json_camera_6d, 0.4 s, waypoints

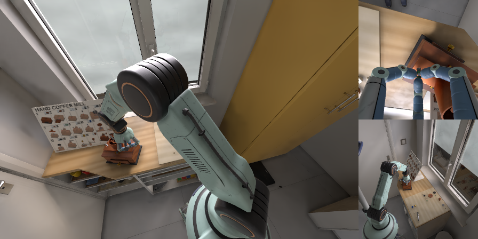R -276 147 676, 0 66 75, -100 -4 4, 10, tips 0 -12 132, 12 7 132, -11 7 132. Base. Camera 733, 0 -65 -76
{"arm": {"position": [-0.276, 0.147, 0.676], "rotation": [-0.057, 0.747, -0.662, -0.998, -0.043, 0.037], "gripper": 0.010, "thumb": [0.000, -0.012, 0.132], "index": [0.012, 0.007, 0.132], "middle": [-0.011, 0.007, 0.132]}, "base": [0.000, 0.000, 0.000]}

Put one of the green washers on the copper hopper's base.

{"arm": {"position": [-0.276, 0.157, 0.687], "rotation": [-0.057, 0.748, -0.662, -0.998, -0.043, 0.036], "gripper": 0.000, "thumb": [0.000, -0.005, 0.127], "index": [0.003, 0.001, 0.126], "middle": [-0.002, 0.002, 0.125]}, "base": [0.000, 0.000, 0.000]}
